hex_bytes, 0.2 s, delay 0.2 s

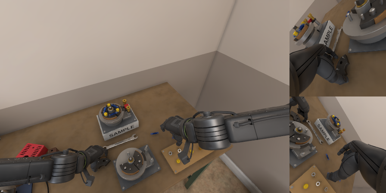R 94 439 258, 8 99 12, -64 -4 76, 39, tips 13 4 104, 13 74 105, 5 37 63, -8 33 55, -18 33 50. L -185 590 228, 0 100 -1, -40 -1 -91, 38, tips 12 -5 105, 13 -75 105, 5 -36 62, -9 -34 55, -18 -32 50. Base. Camera 609, 0 68 73, 100 0 0

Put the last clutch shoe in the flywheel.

8008008008008008008378008008008008008008008008008008008008008008008008008008008008009237FF7D780080083C800800800800800800800800800800800800800
